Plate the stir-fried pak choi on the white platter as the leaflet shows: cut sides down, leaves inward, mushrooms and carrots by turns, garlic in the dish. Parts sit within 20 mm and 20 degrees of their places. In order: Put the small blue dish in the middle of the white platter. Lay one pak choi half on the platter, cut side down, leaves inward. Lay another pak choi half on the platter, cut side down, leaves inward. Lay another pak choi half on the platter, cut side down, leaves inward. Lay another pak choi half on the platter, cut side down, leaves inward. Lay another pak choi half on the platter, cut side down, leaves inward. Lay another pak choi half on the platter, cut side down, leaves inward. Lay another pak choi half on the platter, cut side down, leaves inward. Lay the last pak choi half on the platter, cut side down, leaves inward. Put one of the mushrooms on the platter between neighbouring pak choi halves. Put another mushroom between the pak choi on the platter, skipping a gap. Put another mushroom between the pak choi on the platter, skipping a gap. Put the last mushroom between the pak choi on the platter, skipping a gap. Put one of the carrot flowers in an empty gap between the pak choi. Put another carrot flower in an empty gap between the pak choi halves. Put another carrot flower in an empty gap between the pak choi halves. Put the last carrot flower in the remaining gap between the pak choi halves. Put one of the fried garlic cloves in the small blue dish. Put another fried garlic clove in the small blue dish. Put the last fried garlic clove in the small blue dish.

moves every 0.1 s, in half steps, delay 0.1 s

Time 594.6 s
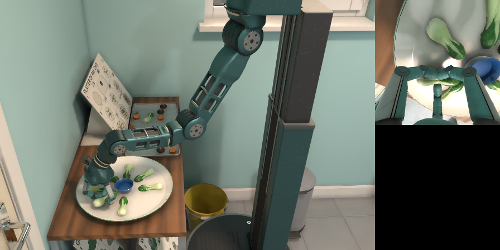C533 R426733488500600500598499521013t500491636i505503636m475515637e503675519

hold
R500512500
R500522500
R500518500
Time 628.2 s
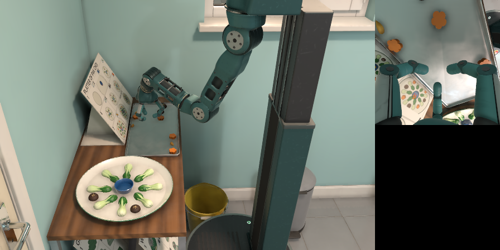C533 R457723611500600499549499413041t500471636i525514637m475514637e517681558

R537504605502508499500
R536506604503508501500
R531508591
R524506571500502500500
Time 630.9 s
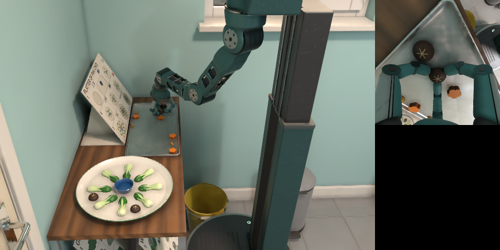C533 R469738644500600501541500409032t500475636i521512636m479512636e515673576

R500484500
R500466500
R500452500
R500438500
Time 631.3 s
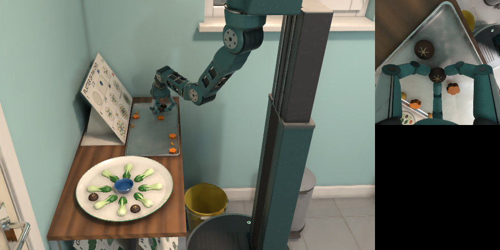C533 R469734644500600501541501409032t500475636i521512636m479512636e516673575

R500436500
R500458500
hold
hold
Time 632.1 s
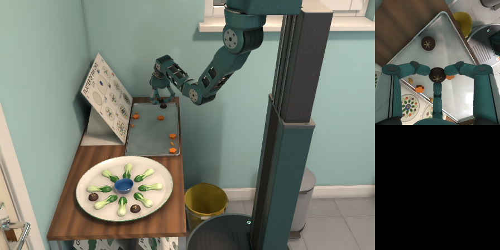C533 R468722642500600500542500409032t500475636i521512636m479512636e516674574

R465500398500480500500
R464500392500478500500
R465500394500476500500
R465500394499474498500
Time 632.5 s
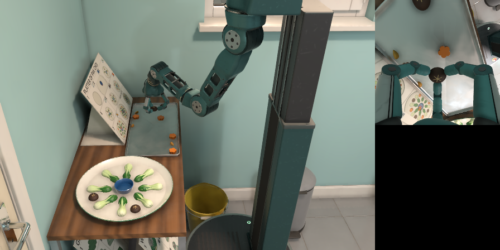C533 R461722621500600501554501416032t500475636i521512636m479512636e518680562

R465500394497474499500
R464500392498474501500
R464500392498474501500
R464502392497472499500
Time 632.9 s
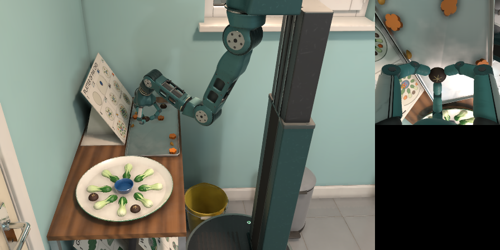C533 R453722598500600501569501428032t500475636i521512636m479512636e520683552

R465500394497472499500
R465500394498470501500
R465500394498470501500
R464500392498470501500
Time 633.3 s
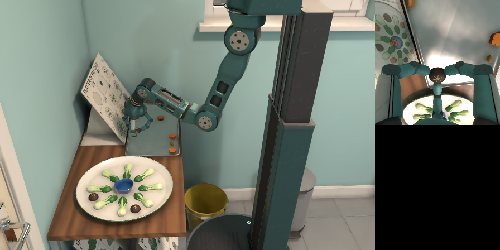C533 R446722574500600501583500444032t500475636i521512636m479512636e521684545

R464500392498472501500
R465500394500472500500
R463502395500472500500
R464512396498474501500
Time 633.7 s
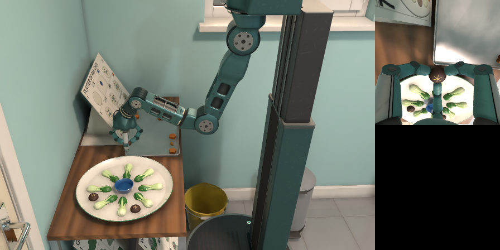C533 R439723551500600501593500464032t500475636i521512636m479512636e518684539

R468526403498476501500
R479544434498482501500
R490558466
R497550490498498501500
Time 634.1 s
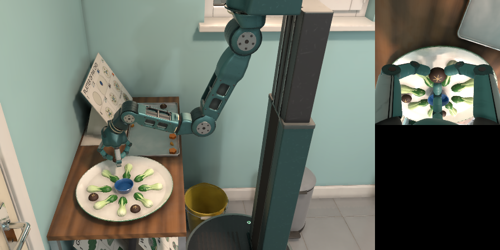C533 R432728531500600501598500480032t500475636i521512636m479512636e514682534

R499534498
R500518500
R501510502
Rt500499500i500500499m500500499
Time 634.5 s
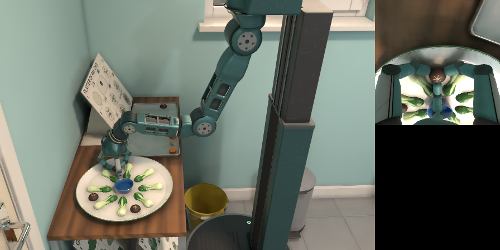C533 R432736530500600500598500481032t500475636i521512636m479512636e515682534

R500502500t500498501i502501500m498501500
Rt500497500i503502500m497502500
Rt500497501m497502501
hold
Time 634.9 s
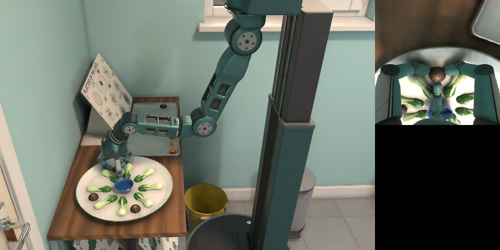C533 R432737530500600500598500481035t500473636i522513636m478513636e515682534

Ri501501500
hold
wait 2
R500482500
R502462503
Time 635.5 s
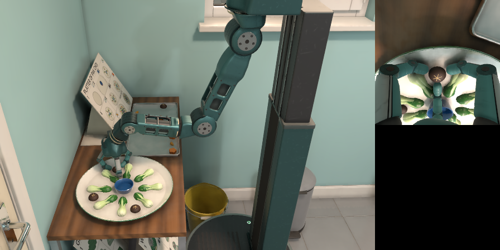C533 R432737530500600500598500481040t500471637i524514636m476514637e515682534

R506442519500504500500
R514434540500510500500t500503500i498499500m502499500
R522450570500518500500t500503499i498499499m503498499
R530476593499524498500i498499500m502499500
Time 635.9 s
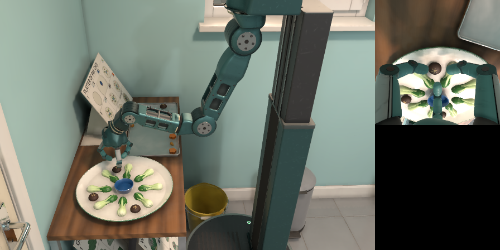C533 R433726534499600500597501478039t500472637i524514636m476514637e515683535

R534494605501528497500t500502499i498499499m502499499
R533498606502528499500t500504498i495497498m505497497
R533500606500528500500t500500501i500500501m499500500
R533500606500530500500t500499501
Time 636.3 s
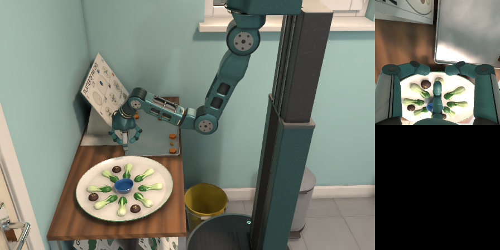C533 R440722556500600500591500459032t500475636i521512635m479512635e519684541

R533500606502530499500
R534500605502528499500
R533500606502528499500
R533500606502528499500
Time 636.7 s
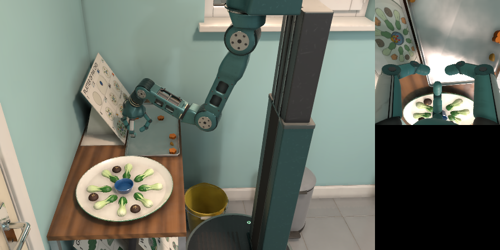C533 R447723579500600499580500440035t500475637i522513637m478513636e520684546

R534500605502528499500
R535500606502528499500
R534500607502526499500
R533500606502526499500
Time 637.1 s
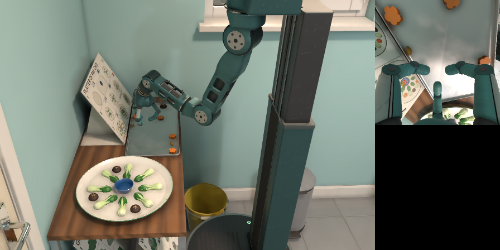C533 R454723602500600499566500425035t500474637i522513637m478513636e519682554

R534498605503524501500
R534498605503522501500
R533500606500522500500
R533502606500522500500
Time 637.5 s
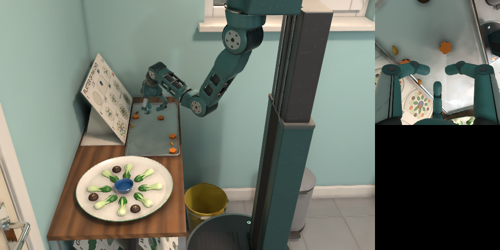C533 R461723625500600500551500414035t500474637i522513637m478513636e516678565

R534504605502520499500
R532506601503518501500
R527506588503516501500
R523506570502512499500
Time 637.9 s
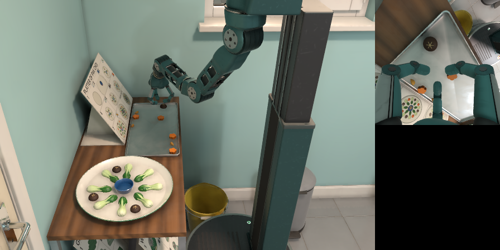C533 R468724648500600499538499407035t500474637i522513637m478513636e514671579

R513504539
hold
hold
hold
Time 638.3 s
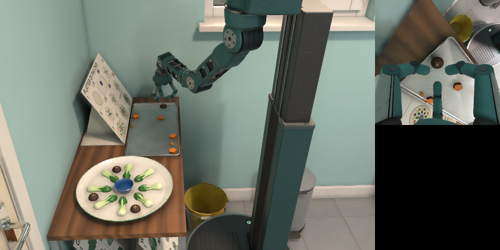C533 R471725658500600499532499405035t500474637i522513637m478513636e513665586

hold
R499526498
R499548498
R498548497
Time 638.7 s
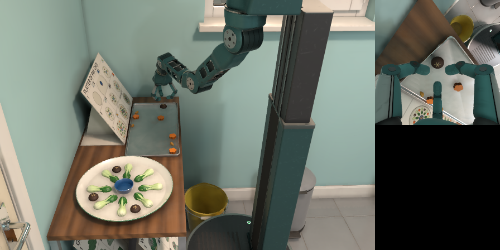C533 R471726657500600500533500405035t500474637i522513637m478513636e513666585

R497536499
R500524500
R499514498501502502500
R498510492
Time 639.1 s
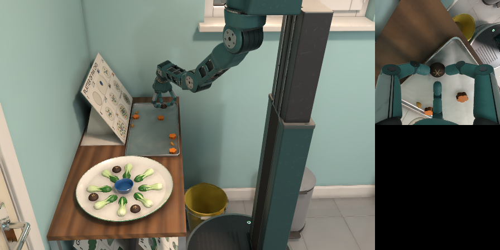C533 R471735657500600500533500405035t500474637i522513637m478513636e512665586

R498508485
R496506481
R495506480
R495508482
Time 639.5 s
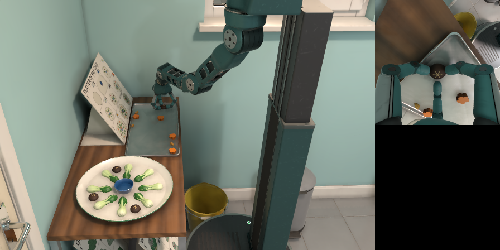C533 R470737654500600500532500405035t500475636i522513637m478513636e513667584

R496510484
R498508488
R499506494
hold
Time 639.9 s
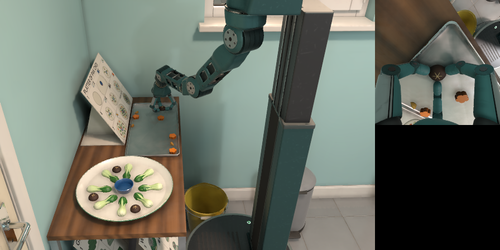C533 R469738651500600501532501405035t500474636i523513637m478513636e513669581

R499502498m502499500
Rm504498500
hold
Rm504498500
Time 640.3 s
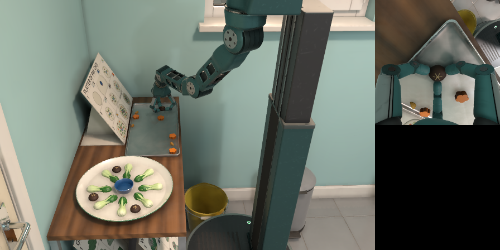C533 R469738651500600500532500405034t500474637i523513637m480512636e513669581

Rm504498500
Rm504498500
Ri499499500m501500500
Rt500502499i497498499m501499499
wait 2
Ri498499499
R500494500
R500484500
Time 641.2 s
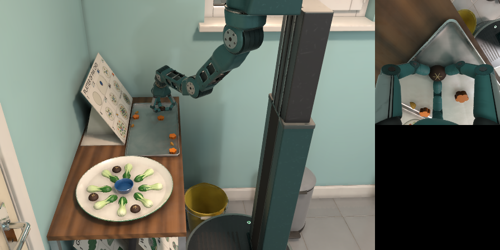C533 R469738651500600500532500405031t500474636i522513636m482510636e513669581

R500466500
R500452500
R500438500
R500436500
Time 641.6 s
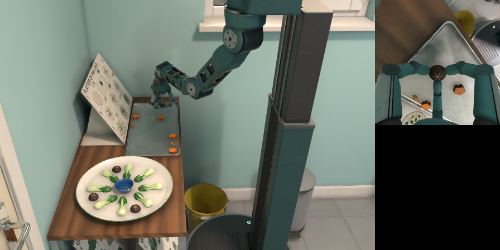C533 R469731651500600500532501405031t500474636i522513636m482510636e514669580

R500460500
R500486500
hold
hold
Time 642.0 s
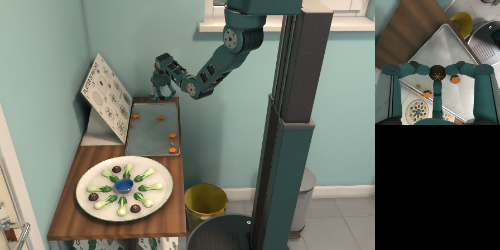C533 R469723651500600500532500405031t500474636i522513636m482510636e514669580

R500500472500496500500
R500500443500492500500
R502502414500488500500
R501500401500486500500
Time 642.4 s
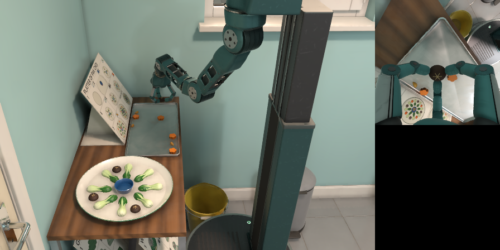C533 R469723645500600500534500406031t500474636i522513636m482510636e515673576

R501500393499484498500
R501500393499482498500
R500502394497482499500
R500502394497480499500
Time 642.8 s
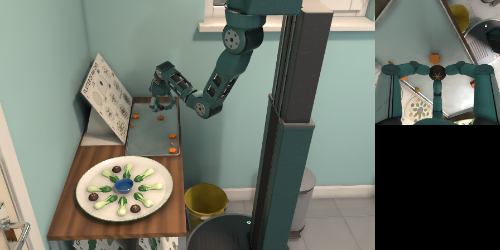C533 R470722623500600501545501411031t500474636i522513636m482510636e522682561

R501500393499478498500
R501500393500476500500
R501500393498476501500
R500500394497474499500
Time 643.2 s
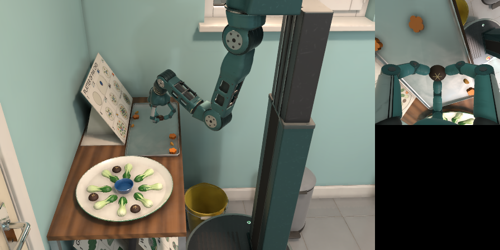C533 R470722600500600501559501419031t500474636i522513636m482510636e531686548

R501502396497472499500
R501502396497468499500
R500500394498466501500
R500500394498466501500
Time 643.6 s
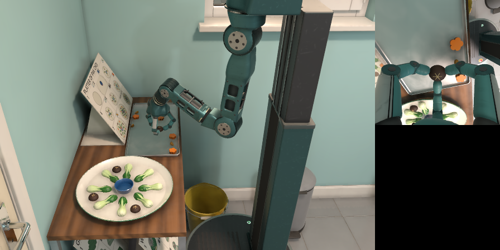C533 R471722577500600501575500434031t500474636i522513636m482510636e540688539

R501502393497464499500
R500502394497462499500
R498500395498460501500
R500500394498458501500
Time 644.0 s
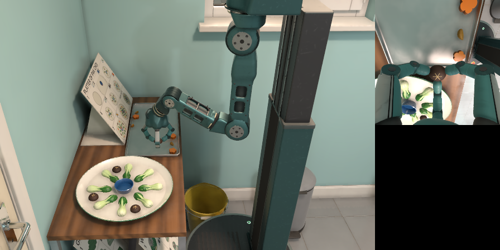C533 R471723554500600501590500456031t500474636i522513636m482510636e548688537

R500500394497458499500
R500502394497458499500
R498508395498458501500
R498520400498462501500
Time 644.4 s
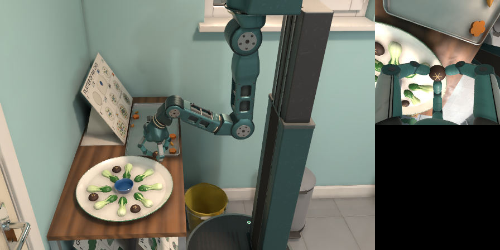C533 R471722531500600501599500486031t500474636i522513636m482510636e550688538

R499536429497474499500
R499548462497486499500
R498546485i499498499m502499498
R498534497
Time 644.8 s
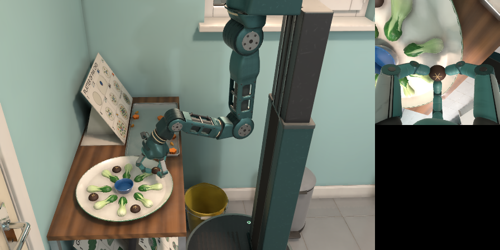C533 R472729516500600501600500507031t500474636i522513636m482510636e549688539

R500520500
R500510500t500501500
Ri500499500m501500500
Rt500499500i501500500m499500500
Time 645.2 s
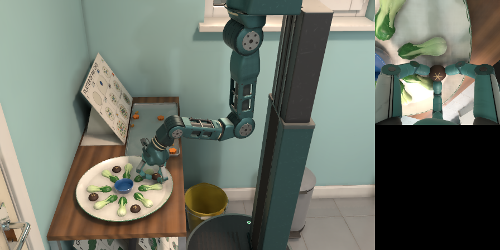C533 R472735515500600500600500507031t500474636i522513636m483510635e550688539

Ri501501500
Rt500498500i502501500m498501500
Rt500497500i502501500m497501500
Ri502501500
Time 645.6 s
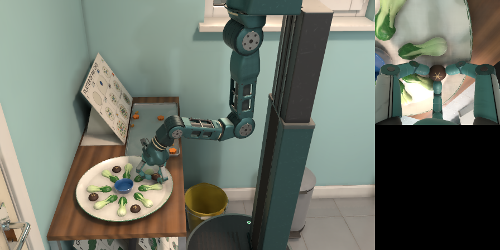C533 R471735515500600500600500507033t500473637i523513636m482511636e550688539

Rt500499500i502501500
Ri502501500
Ri502501500
Ri502501500
hold
Ri502501501
R501498502i502501501
R501484502
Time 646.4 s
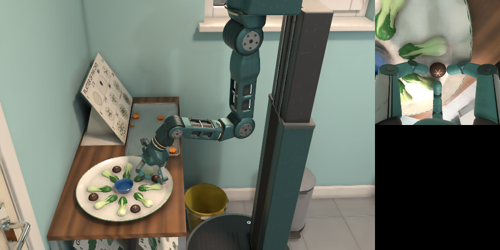C533 R471735515500600500600500507038t500471637i525514636m479512636e550688539

R500466504500502500500i502501501
R499448526500516500500i499500500m497502500
R498444554500532500500t500501500i498499500
R499462583500552500500m497502501
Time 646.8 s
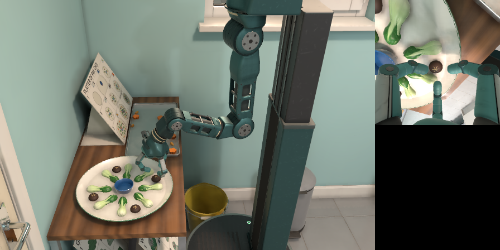C533 R471726519500600500600500499040t500471637i526515637m478513636e549688539

R499482604500566500500
R500496613502570499500
R498500614502572499500
R498502614502572499500
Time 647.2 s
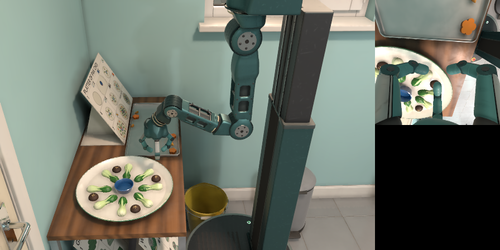C533 R471722541500600499588500453039t500472637i524514637m476514637e549688538

R498500614502570499500
R498500614502568499500
R498500614502568499500
R498500614503566498500
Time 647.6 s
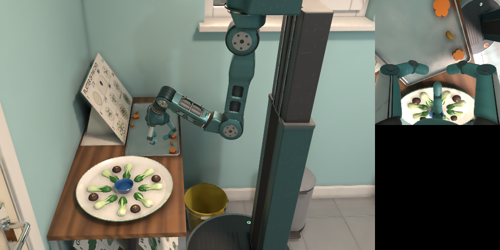C533 R470722566500600499553499415039t500472637i524514637m476514637e542688538

R496500615503562498500
R496502615502560499500
R499502616502558499500
R499500616503554501500
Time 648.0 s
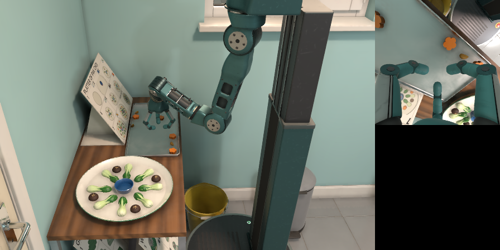C533 R470723590500600499509499400039t500472637i524514637m476514637e529686544

R498500614503552501500
R498504614502552499500
R497506612502550499500
R498508598502540499500
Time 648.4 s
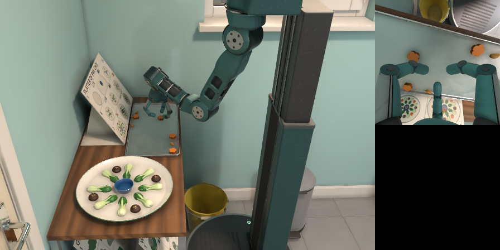C533 R470723615500600499470499405039t500472637i524514637m476514637e517681558

R498508577502530499500
R499504542502518499500
hold
hold
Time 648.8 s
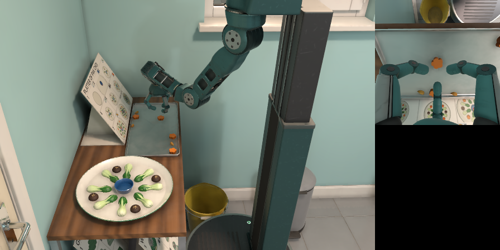C533 R469725629500600499452499412039t500472637i524514637m476514637e509674569

hold
R500500500
hold
hold
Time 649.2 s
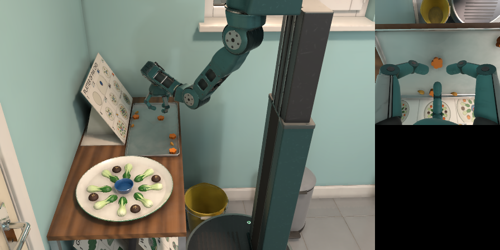C533 R469724629500600500452500412039t500472637i524514637m476514637e509674569

R498500501
hold
R500500500
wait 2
R500530500
R500558500
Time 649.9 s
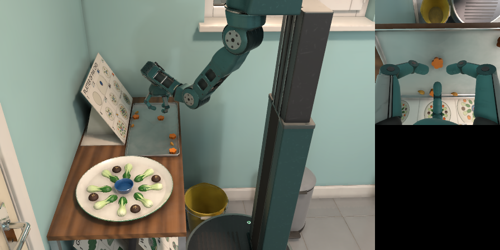C533 R469725629500600500452500412039t500472637i524514637m476514637e509674569

R502560499
R500546500
R500530500
R500514500
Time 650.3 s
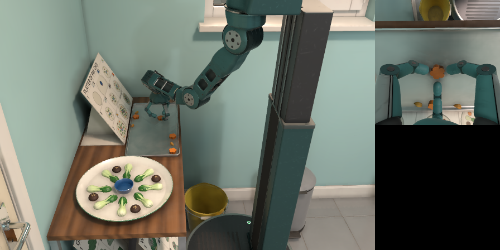C533 R469736629501600500453500412039t500472637i524514637m476514637e510674569

R500506500
hold
hold
R500502500500500500500t500503500i498499500m502499500
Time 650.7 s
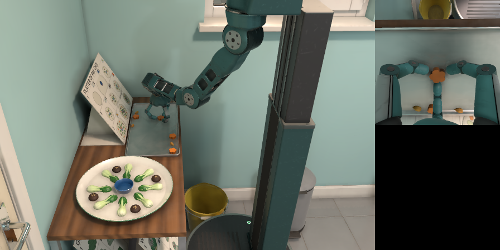C533 R469738629500600500453500412039t500472636i524514636m476514636e509674569

Rt500505500i496498500m504498500
hold
Rt500503500i496498500m504498500
Rt500503500i496498500m504498500
Ri496498500m504498500
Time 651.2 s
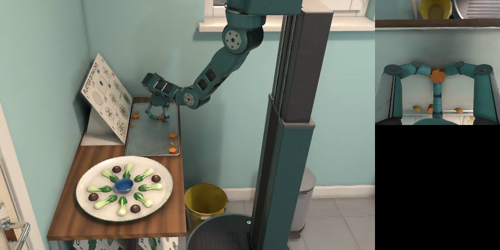C533 R469738629500600500453500412030t500477636i521512636m480512636e509674569

Rt500499499i499499499m501499499
Rt500499499i498499499m502499499
hold
Ri499499499m501499499
R500500500
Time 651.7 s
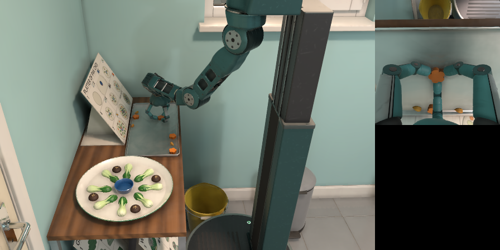C533 R469738629500600500453500412029t500476636i519511636m481511636e509674569

R500494500
R500484500
R500466500
R500450500
